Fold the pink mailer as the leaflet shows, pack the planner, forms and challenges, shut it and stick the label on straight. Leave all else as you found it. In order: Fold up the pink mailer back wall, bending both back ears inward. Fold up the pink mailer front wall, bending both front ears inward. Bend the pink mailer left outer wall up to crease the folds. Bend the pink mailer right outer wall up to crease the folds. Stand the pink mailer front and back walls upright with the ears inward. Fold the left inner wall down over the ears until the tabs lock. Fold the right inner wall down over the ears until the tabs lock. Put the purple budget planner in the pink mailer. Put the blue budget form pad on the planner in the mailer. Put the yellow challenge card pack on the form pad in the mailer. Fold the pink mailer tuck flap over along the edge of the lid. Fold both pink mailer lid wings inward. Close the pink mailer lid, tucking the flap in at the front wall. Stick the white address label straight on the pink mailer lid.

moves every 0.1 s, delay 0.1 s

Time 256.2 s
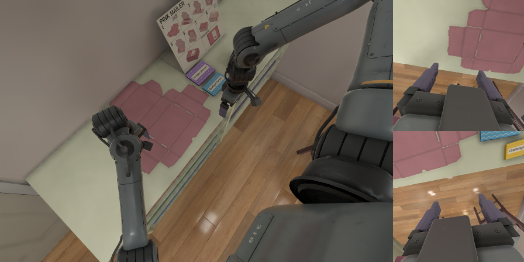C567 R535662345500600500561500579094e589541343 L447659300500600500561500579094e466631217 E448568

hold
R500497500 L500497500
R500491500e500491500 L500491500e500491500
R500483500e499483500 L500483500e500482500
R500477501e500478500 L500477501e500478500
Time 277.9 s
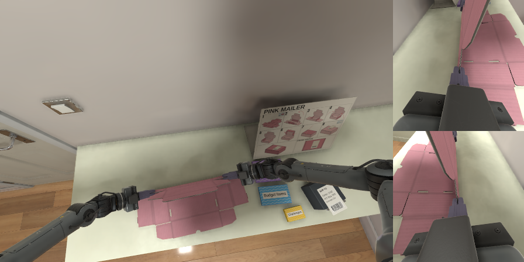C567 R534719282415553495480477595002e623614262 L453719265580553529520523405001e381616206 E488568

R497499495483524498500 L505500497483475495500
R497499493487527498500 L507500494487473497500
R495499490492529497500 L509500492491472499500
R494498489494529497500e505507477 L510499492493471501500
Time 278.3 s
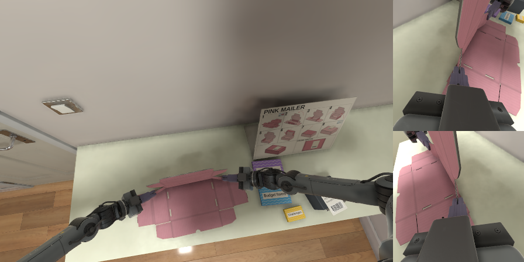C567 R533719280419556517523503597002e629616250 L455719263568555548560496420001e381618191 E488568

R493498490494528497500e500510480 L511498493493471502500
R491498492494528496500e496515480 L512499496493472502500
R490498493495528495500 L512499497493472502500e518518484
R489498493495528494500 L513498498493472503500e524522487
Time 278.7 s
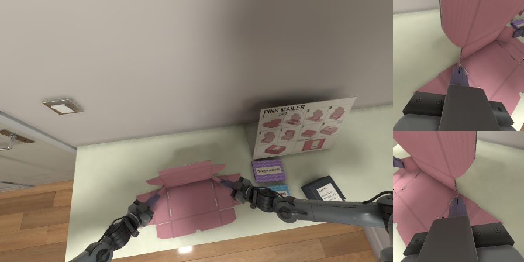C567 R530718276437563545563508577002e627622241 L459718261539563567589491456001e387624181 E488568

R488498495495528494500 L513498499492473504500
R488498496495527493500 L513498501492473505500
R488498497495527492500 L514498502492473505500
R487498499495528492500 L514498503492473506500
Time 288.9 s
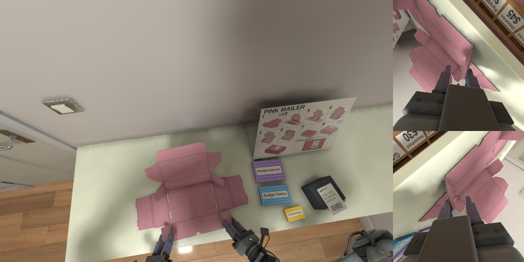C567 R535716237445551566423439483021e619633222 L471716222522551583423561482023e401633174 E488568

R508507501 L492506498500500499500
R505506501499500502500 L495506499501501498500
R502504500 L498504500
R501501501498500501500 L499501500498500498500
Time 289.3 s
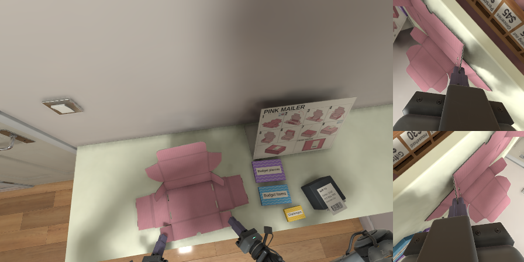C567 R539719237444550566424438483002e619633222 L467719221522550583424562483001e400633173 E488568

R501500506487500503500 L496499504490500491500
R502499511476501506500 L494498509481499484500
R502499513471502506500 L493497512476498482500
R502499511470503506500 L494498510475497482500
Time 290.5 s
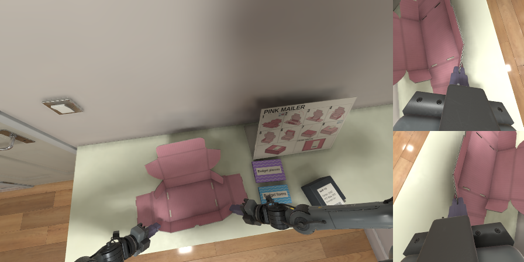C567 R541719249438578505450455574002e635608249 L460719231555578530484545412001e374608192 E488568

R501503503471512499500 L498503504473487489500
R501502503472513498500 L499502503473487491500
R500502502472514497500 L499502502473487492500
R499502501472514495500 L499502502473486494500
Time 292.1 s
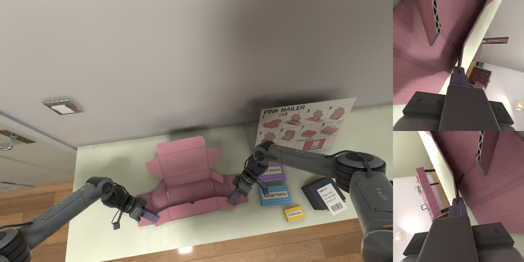C567 R540721255452559435520580557002e608620270 L459721237571558460541420456001e390621223 E488568

hold
R502502494510497506500 L501502494511502499500
R503502492522495512500 L501501492524505499500
R503501491526493513500 L501500491529507499500
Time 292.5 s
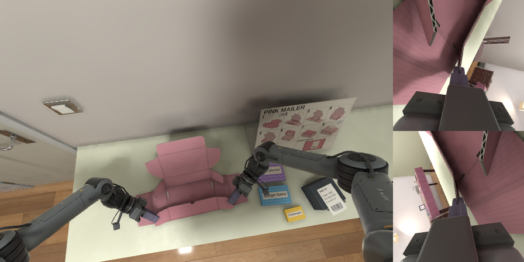C567 R540721254450562440513574566002e615618266 L459721236570562466539426445001e386618216 E488568

R502500495528493513500 L501499495531508499500
R501500498527490513500e524486486 L500500497530510498500
R501500498525486513500 L501501497528513498500
R499500501524484512500 L500500501527516498500e492491493
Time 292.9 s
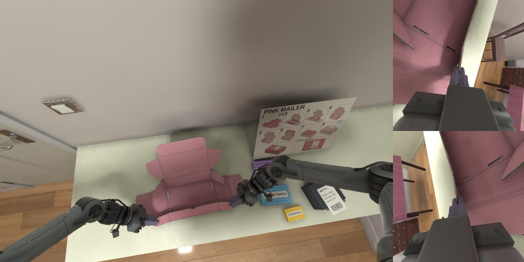C567 R541721252444572459490543590002e625612261 L459721234568572486527457414001e379613206 E488568

R498500501522482511500 L500499502525519499500
R498499501522480509500 L501499503524520501500
R497499503521479507500 L502499504522520502500
R495499505515476505500 L503499506516524502500
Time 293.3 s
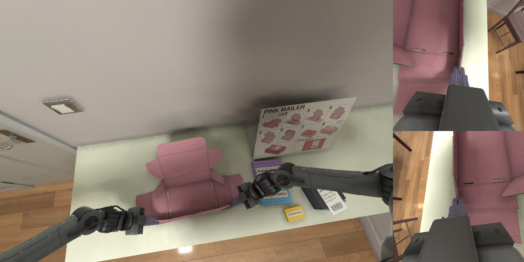C567 R541720252443576468459507591002e627610260 L459720235565576494499493400001e377610206 E488568

R492498508510473503500 L504498510511528502500
R490497510509471501500 L505497514508529503500
R489497507508470499500 L507497512507529504500
R488498505508471498500e468500530 L509497509507529505500
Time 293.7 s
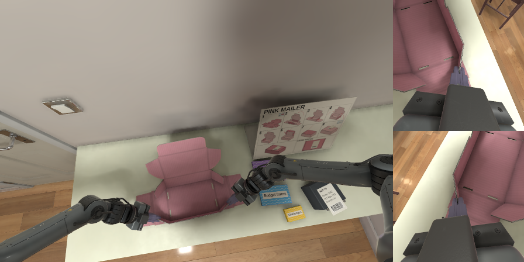C567 R538720255454580462429492570002e621611267 L460719238558580483463507407001e379611215 E488568

R488497504508471498500 L509497509507529506500
R487496503508472496500 L511497508506529507500
R487496500509472495500 L512497506506528508500e526500540
R487497499509472495500 L513496504507528509500
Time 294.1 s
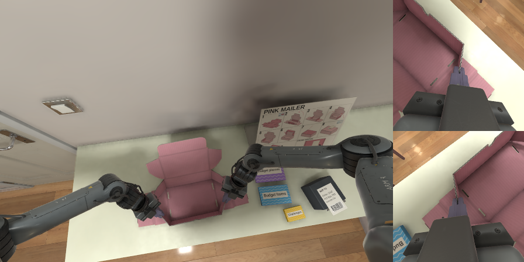C567 R532718257480588457403490524002e602611283 L465718242536588468421510439001e391612236 E488568

R486497497509472494500 L513496503506528510500
R487497495509472493500 L514497502506528510500
R488498495509475493500 L513497501506525510500
R493499497506485496500 L508498501504515506500
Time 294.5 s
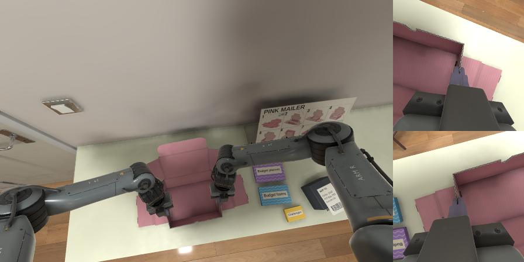C567 R527716256504594465401498484002e585611288 L470716244510594466403501474001e403612249 E488568

R498500499502495499500
L500500500
hold
L500500499500501500500
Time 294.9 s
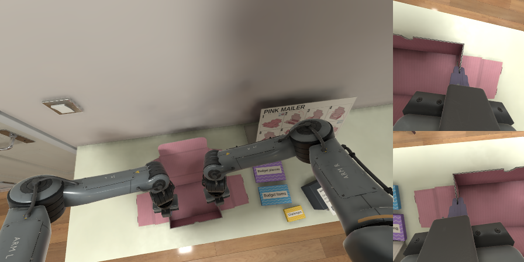C567 R525716255511595472404503471002e578611290 L472716244501595469401497487001e410613253 E488568

hold
L500500500
R500501500500500500540 L500500500500500500540
R500501500500499500540 L500500500500500500540
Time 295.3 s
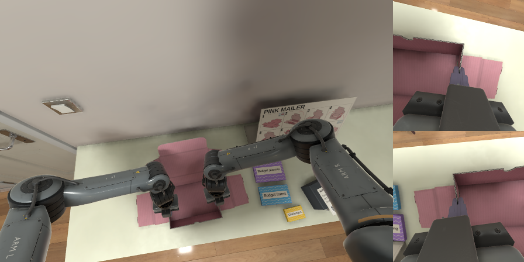C567 R525716255511595471404503472002e578611290 L472716244501595468401496487001e410613253 E488568

R500500500500499500540 L500500500500500500540
R500500500500500500540 L500500500500500500540
R500500500500500500540 L501500500500500500540
R500500500500500500534
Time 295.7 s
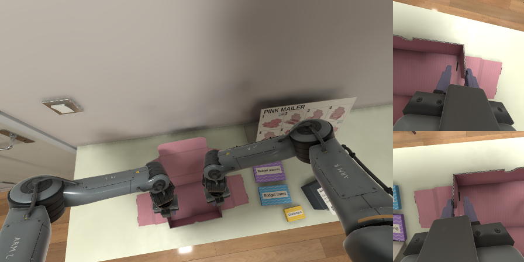C567 R525716255512595471404503471033e577611290 L472716244501595468401496487041e410613253 E488568

L500500500
hold
hold
hold
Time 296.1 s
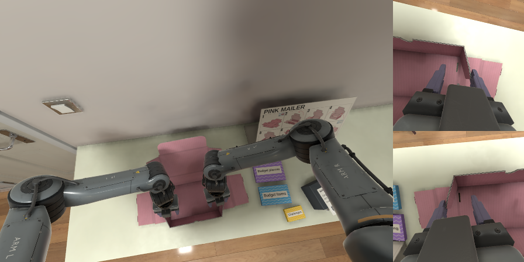C567 R525716255512595471404503471060e577611290 L472716244501595468401496487060e410613253 E488568

R501498502
R509485508
R515472513500502500500
R507475511501512500500
R491485505502524499500e514494500 L498497501
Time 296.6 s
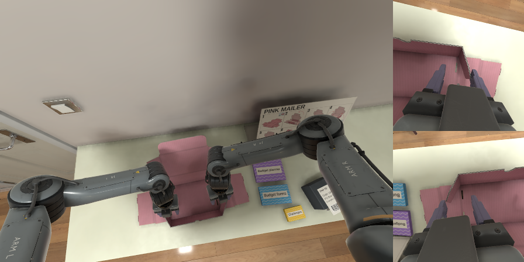C567 R529708259510595471403503475060e585606292 L472716244501595468401496487060e410613253 E488568

R481496500502536499500e511503495 L488484502
R477503500503543500500 L477472505501500500500
R477507500503545499500 L469475506507500499500
R476508500503546499500 L464485504514499498500
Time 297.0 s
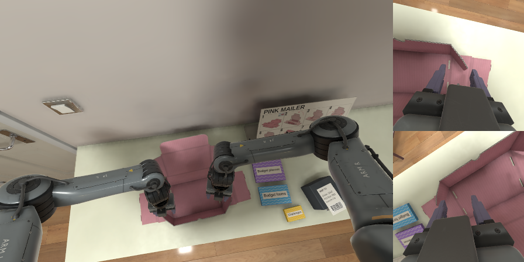C567 R521707259495596474405504531060e590610288 L466708246501596471401497487060e399606250 E488568

R476509500504546499500 L458498502519498497500
R477508500504546500500 L456508501521498496500
R477507501503546500500e501518485 L456519497514498498500e462489452
R480507502503543499500e496517487 L462526494506499500500e479494468
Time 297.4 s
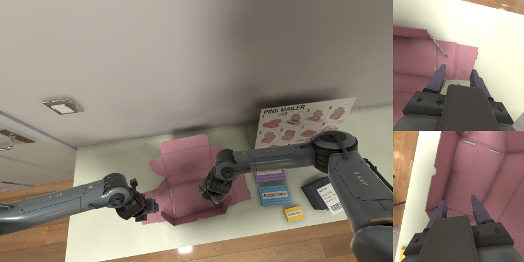C567 R511710260483597485441502581060e592616282 L450707247506600495401505485060e382600235 E488568

R489504503502527499500 L478518498
R497502500501509500500
L500501501
hold
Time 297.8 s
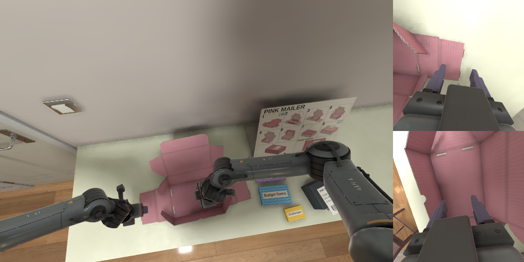C567 R506712260480598496479500598060e591621278 L439714245506600500401506484060e377599226 E488568

R500503501 L501503500
R505518505 L505515503
R509534507 L508526507
R510535506 L509528506
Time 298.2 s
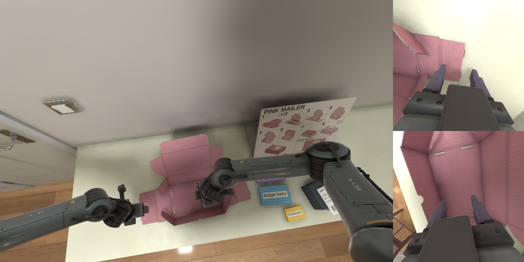C567 R507716261480598496479500598060e591622278 L440717246506600500401506484060e379601227 E488568

R506528505 L506523505
R502521503 L504517503
R500515501 L503512501
R500507500 L506507501
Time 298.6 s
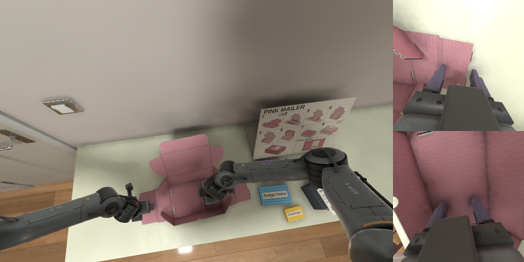C567 R509729263480598496479500598060e591625275 L443729248506600500401506484060e385608231 E488568

R501507500 L508503502
L507500502
L507499502
R500507499 L507498501
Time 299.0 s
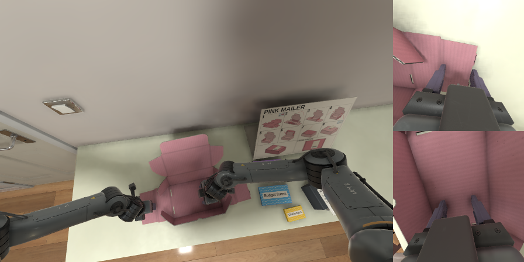C567 R510729264480598496479500598060e591625275 L444730248504600500401504484060e386610232 E488568

L506495501501500498500
L506493500
L505491500501500498500
L506490500505500495500
